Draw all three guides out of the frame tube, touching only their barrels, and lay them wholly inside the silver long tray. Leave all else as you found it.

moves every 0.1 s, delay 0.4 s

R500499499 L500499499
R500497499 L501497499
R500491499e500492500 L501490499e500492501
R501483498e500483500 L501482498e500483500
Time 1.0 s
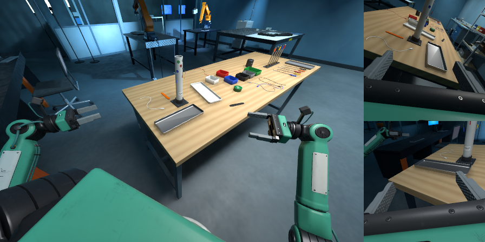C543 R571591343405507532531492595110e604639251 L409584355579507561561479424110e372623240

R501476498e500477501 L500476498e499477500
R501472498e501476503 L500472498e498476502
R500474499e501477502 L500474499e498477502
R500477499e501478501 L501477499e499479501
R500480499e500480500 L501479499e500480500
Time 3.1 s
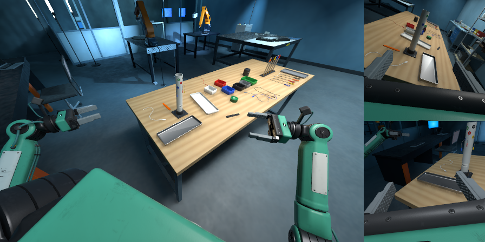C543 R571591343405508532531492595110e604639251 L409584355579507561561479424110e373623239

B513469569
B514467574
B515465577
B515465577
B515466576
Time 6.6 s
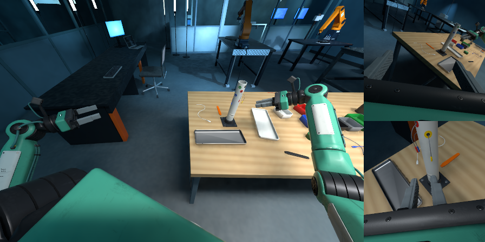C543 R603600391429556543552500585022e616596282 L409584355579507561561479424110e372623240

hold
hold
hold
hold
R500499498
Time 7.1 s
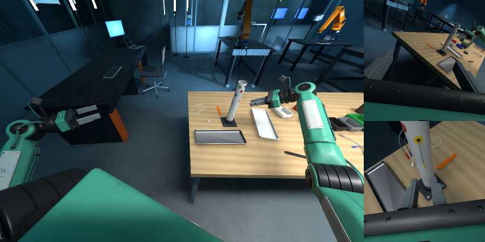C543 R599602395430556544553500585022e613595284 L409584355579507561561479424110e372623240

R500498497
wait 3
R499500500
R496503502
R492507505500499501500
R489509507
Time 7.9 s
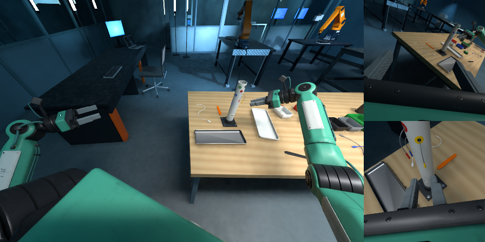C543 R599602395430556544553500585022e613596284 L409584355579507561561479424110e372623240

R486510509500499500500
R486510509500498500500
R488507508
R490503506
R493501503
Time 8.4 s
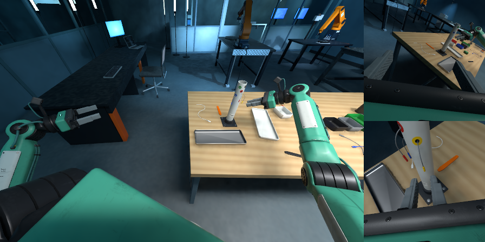C543 R594606399429556543552500586022e609595287 L409584355579507561561479424110e372623240

R496499501
R499499499
hold
R500499498
hold
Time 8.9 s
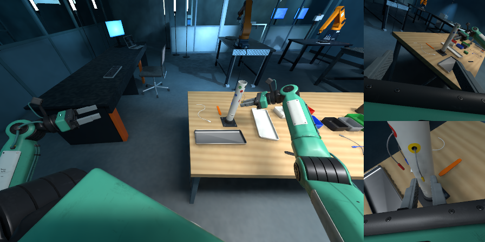C543 R590608402428556542551501586022e606593290 L409584355579507561561479424110e372623240

R500499498500500500478
hold
hold
hold
R501498499
R503495498
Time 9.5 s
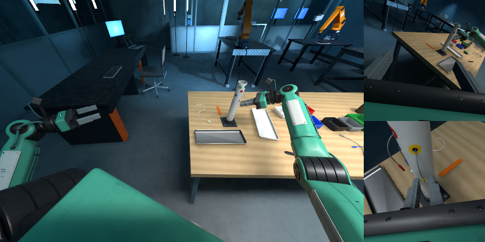C543 R589608402428556542551501586003e606593290 L409584355579507561561479424110e372623240

R505490496
R508483493500501499500
R511476491
R512468490500502499500
R512460491500502499500
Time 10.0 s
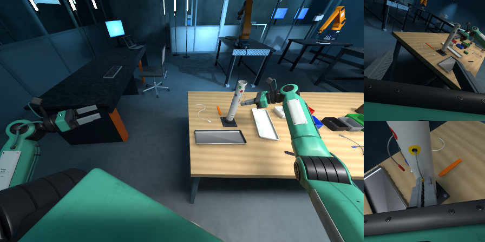C543 R591607402428556542551501586003e606593290 L409584355579507561561479424110e372623240

R510454492499503498500
R509448492499504498500
R509445492499504499500
R509445492499504499500e509470502
R509445493499504499500
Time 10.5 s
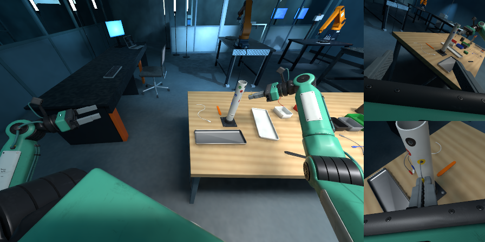C543 R596589398432558544554500584003e611588288 L409584355579507561561479424110e372623240

R510447492499504499500
R511450490499504499500
R513456488499504498500
R516468485499504498500
R518481481499504498500
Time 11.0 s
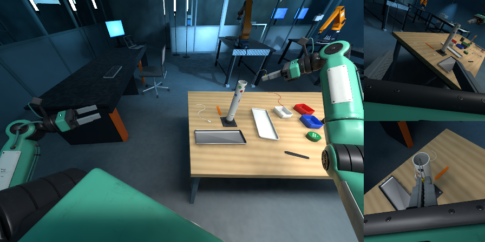C543 R601560395437561548561500580003e616573289 L409584355579507561561479424110e372623240

R514500479499505498500
R506516478499506499500
R494532479498507499500
R484541480498508499500e509549480
R478545480498509499500e507549478
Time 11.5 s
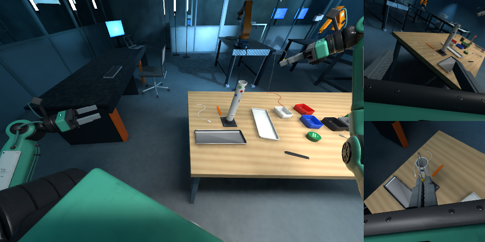C543 R609547387443564552567499574003e621568286 L409584355579507561561479424110e372623240

R477546480498509499500
R477547480498509499500
R478547480498509499500
R478546480498509499500
R478545481498509499500
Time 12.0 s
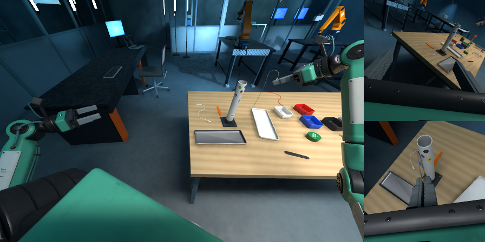C543 R601568377454567558578499562003e626593275 L409584355579507561561479424110e372623240

R478544481498509499500
R480540483499508499500e483537482
R486530487499506500500e476534490
R491520491499504500500e477525496
R496509495e487513499
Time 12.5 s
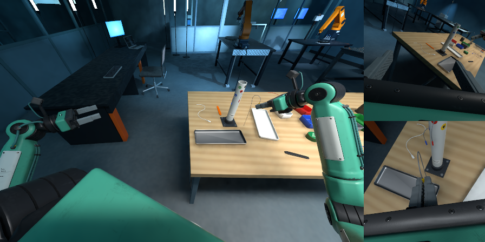C543 R589593367466570563588499548003e623614262 L409584355579507561561479424110e372623240

hold
hold
hold
hold
hold
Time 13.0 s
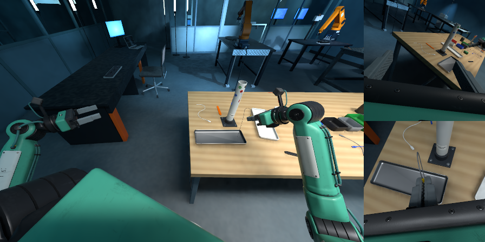C543 R585602363471570565591500542003e615625259 L409584355579507561561479424110e372623240

hold
hold
R501504499499500500500e495503500
R502510499e490508500
R502519500497500499500e481514501
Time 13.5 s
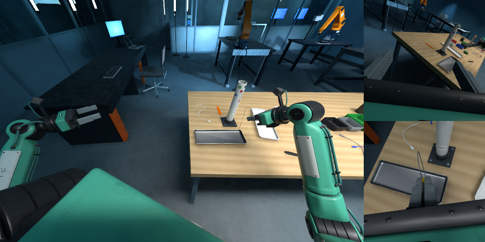C543 R585602364470571564591499542003e615625260 L409584355579507561561479424110e372623240

R499526500496499498500e474518502
R491529500496498498500e477516500
R482530499496497498500
R472528499497497498500e476513500
R465526500497497498500e467515502
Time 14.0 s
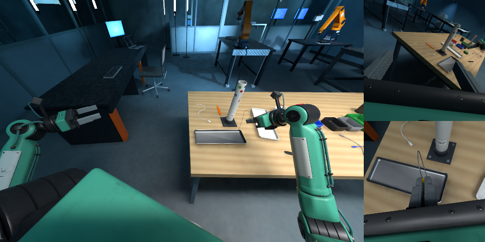C543 R585610364471573561590500543003e608630260 L409584355579507561561479424110e372623240

R460524501497497498500e466514504
R459522501497496499500e461513504
R459522501498496499500e463512503
R459522501498497498500e463510502
R461522500498497498500e463509501
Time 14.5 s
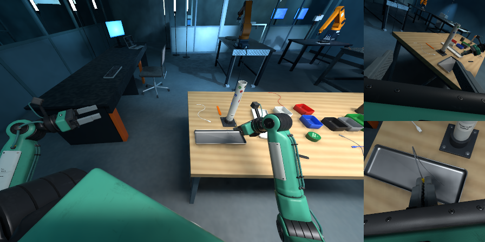C543 R569625365470578555588500548003e594638260 L409584355579507561561479424110e372623240

R463521500497497499500e469507500
R468521499497497499500
R475520499498497499500
R482517499499498499500
R488513499499499499500
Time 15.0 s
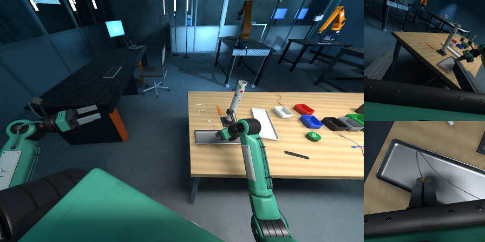C543 R548637365469582549584500554003e575643261 L409584355579507561561479424110e372623240

R493509498499499499500
R498505499
R500502499
hold
hold
